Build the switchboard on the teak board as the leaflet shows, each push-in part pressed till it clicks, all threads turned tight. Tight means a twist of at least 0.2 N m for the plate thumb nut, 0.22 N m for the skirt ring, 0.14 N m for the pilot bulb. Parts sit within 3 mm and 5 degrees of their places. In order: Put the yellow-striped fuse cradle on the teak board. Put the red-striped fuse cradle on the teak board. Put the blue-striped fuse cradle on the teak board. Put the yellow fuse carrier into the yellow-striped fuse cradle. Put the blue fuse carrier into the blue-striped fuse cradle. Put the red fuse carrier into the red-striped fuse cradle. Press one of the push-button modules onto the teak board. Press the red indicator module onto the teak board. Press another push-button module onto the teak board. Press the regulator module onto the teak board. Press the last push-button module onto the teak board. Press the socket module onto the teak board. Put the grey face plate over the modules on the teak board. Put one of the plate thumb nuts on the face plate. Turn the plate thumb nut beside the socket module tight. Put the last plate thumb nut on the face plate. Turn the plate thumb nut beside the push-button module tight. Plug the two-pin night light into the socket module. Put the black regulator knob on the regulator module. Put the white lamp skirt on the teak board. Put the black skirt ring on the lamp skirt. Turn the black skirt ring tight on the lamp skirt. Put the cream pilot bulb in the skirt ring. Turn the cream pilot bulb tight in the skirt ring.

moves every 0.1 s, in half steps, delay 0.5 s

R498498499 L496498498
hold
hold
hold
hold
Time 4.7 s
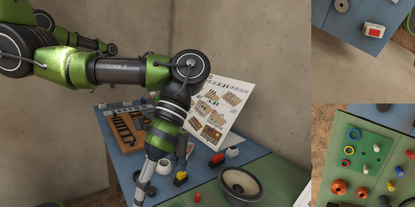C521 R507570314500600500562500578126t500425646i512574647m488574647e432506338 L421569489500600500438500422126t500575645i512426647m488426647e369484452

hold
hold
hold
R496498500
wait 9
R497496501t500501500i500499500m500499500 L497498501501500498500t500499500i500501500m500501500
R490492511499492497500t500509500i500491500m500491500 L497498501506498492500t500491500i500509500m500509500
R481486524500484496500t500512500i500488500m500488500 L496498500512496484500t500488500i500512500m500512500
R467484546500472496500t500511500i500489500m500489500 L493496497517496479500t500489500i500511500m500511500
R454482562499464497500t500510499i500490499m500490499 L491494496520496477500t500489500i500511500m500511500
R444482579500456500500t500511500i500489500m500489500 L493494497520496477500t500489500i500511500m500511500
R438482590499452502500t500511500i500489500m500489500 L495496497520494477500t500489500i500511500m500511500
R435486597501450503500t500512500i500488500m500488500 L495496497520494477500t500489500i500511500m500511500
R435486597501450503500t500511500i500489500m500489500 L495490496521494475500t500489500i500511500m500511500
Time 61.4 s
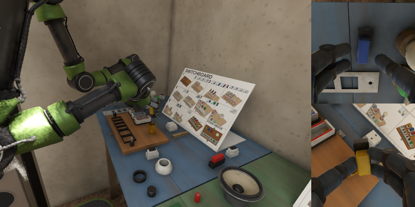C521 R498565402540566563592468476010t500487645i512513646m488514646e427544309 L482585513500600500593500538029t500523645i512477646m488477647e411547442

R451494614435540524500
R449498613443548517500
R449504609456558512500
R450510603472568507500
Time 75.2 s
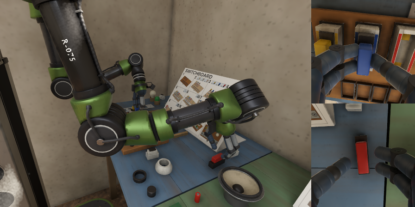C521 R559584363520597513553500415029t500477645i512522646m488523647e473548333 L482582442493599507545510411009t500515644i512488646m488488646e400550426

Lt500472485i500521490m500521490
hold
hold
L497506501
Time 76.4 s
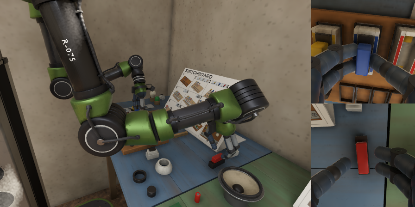C521 R560584363520597513553500415029t500477645i512522646m488523647e473548333 L482584442493599507545510411011t500514644i512486646m488486646e399550426

R497500501 L497496501i500498500m500497500
R498514499 L497484501t500501501i500497500
R496528498 L497470501t500502501m500497500
R497538496 L500452504501502494500t500502501
R496538498t500504500i500496500m500495500 L502442514500506487500t500506501i500495500m500495500
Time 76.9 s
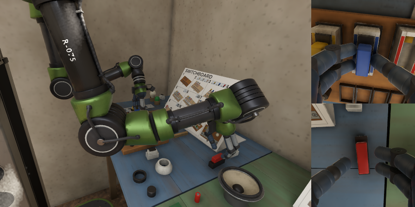C521 R559584363520597513553500415029t500477645i512522646m488523647e473548333 L482585442493599507545510411017t500518644i512483646m488483647e399550426

R498526499t500505500i500495500 L508436537502512468500t500514501i500487500m500487500
Rt500505500m500494500 L515440561506520452500t500517500i500484500m500484500
Rt500505500i500495500m500494500 L521452584515528441500t500513500
Rt500505500i500495500m500494500 L524464596528536438500
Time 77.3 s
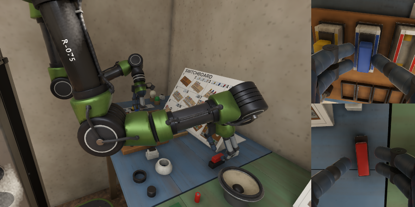C521 R559587363520597513553500415029t500477645i512522646m488523647e473548333 L482582442493599508545510411022t500519645i512481646m488480647e399550426

Rt500505500i500495500m500494500 L528476598542542445500
Rt500501500i500495500m500495500 L526486593553544455500
Rt500505498i500496499m500495498 L525494581561546470500
R498500499t500517492i500489495m500487494 L523498571569546482500
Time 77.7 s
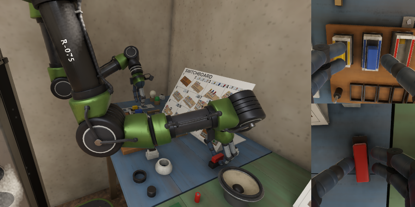C521 R560591363520597513553500415019t500481645i512518646m488517647e472548333 L484572448512599509540503408048t500534646i512468647m488468647e399550426

Rt500527486i500482491m500481490 L520500563571546490500
Rt500527486i500481491m500480490 L519500558572548495500
Rt500527485i500480490m500478489 L517502553571548501500
Ri500479490 L514502549569550509500
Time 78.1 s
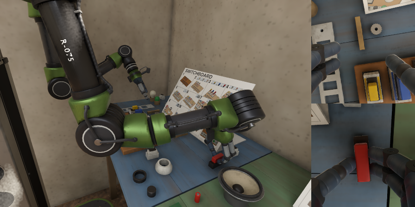C521 R559591363520597513553500415013t500483646i512514647m488513648e472548333 L489568464544587523520515403056t500538645i512464646m488464647e395550424

Rt500527485m500477489 L514502545567550517500
R498498499i500478489 L514502545565550523500
L515500543561552530500
L514500545557552534500
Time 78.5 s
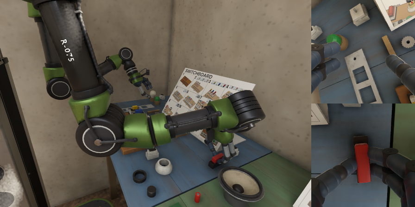C521 R559591363520597513553500415010t500486644i512513646m488513647e472548333 L494568475557571540498550414057t500538645i512464646m488464647e394550424

L514498545552554539500
L514500545548554543500
L515498547543554550500
L517498548538552554500
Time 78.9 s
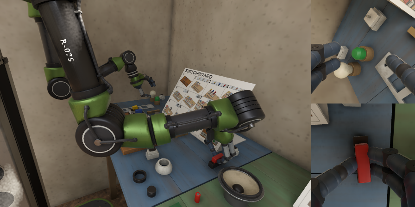C521 R559591363520597513553500415010t500486644i512513646m488513647e472548333 L496568483564560547472576442057t500538645i512464646m488464647e395550424

L518498553532552558500
L521498557527552560500
L524498565520552563500
L526498570513552564500
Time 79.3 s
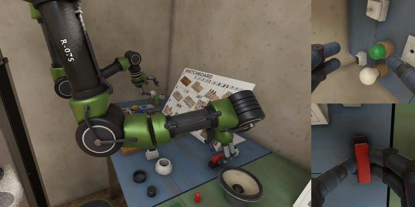C521 R559591363520597513553500415010t500486644i512513646m488513647e472548333 L499568490566560545442579479057t500538645i512464646m488464647e401550428

L528500576505552567500
L530504581498550568500
L533508587489544568500
L535512593481540566500
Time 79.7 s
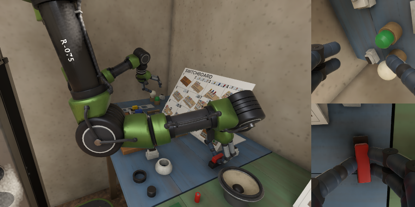C521 R559591363520597513553500415010t500486644i512513646m488513647e472548333 L502569499557572539419558512057t500538645i512464646m488464647e412548434

L537518598478544558500
L536528600482552547500
L530546590488558530500
L523558576495558515500
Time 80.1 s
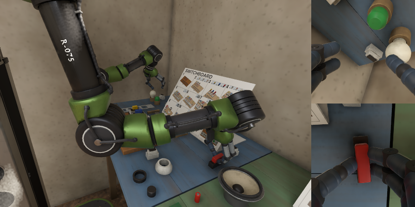C521 R559591363520597513553500415010t500486644i512513646m488513647e472548333 L507570511537589527411525539057t500538645i512464646m488464647e429542444

L515562552500544504500
L507556530503528499500
L503540512504514497500
hold
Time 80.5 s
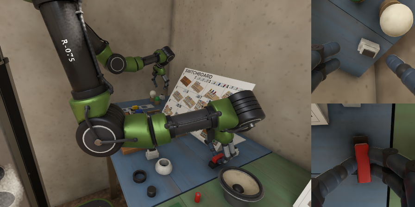C521 R559591363520597513553500415010t500486644i512513646m488513647e472548333 L513574526511599511420502559057t500538645i512464646m488464647e448527460

hold
hold
hold
hold
